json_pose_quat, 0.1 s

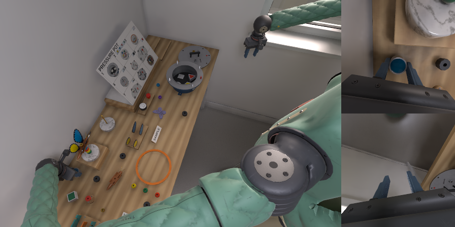R 586 -442 179, 0 0 -100, 45 89 0, 47. L 669 743 25, 8 -18 -98, -91 -40 0, 42. Base. Camera 126 475 1073, 42 -28 -86, -61 -79 -4
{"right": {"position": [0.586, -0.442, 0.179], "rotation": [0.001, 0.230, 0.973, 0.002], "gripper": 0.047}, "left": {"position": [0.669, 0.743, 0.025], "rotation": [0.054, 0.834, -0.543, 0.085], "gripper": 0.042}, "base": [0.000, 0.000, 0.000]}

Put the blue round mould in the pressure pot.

{"right": {"rotation": [0.000, 0.230, 0.973, 0.003]}, "left": {"position": [0.669, 0.744, 0.029], "gripper": 0.036}}
